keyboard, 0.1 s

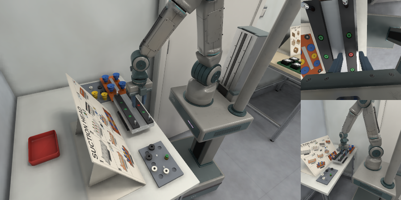R -21 532 628, 0 100 0, 88 0 48, 42. Base. Camera 621, 4 63 78, 100 -7 0

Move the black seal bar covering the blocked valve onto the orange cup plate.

> d1 f1
